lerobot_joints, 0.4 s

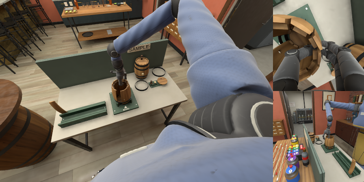R joints 104 35 -129 108 -61 -9 -160, 756 -260 195, 15 -13 -98, 74 -64 20, 9, tips 0 -17 176, 15 15 178, -15 15 178. Torso joints 881. Base. Camera 124 -44 890, 54 -31 -79, -50 -87 0
{"j1.pos": 103.9, "j2.pos": 35.1, "j3.pos": -128.7, "j4.pos": 107.6, "j5.pos": -61.5, "j6.pos": -9.2, "j7.pos": -159.6, "grip.pos": 6, "thumb_x.pos": 0.0, "thumb_y.pos": -16.6, "thumb_z.pos": 175.8, "index_x.pos": 15.2, "index_y.pos": 14.7, "index_z.pos": 177.9, "middle_x.pos": -15.2, "middle_y.pos": 15.4, "middle_z.pos": 177.9, "t1.pos": 880.8, "forward.pos": 0.0, "left.pos": 0.0, "turn_left.pos": 0.0}

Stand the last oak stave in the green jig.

{"j1.pos": 104.1, "j2.pos": 35.2, "j3.pos": -128.6, "j4.pos": 108.0, "j5.pos": -61.6, "j6.pos": -9.2, "j7.pos": -159.3, "grip.pos": 14, "thumb_x.pos": 0.0, "thumb_y.pos": -24.7, "thumb_z.pos": 176.3, "index_x.pos": 15.2, "index_y.pos": 23.7, "index_z.pos": 177.9, "middle_x.pos": -15.2, "middle_y.pos": 23.9, "middle_z.pos": 178.0, "t1.pos": 881.1, "forward.pos": 0.0, "left.pos": 0.0, "turn_left.pos": 0.0}
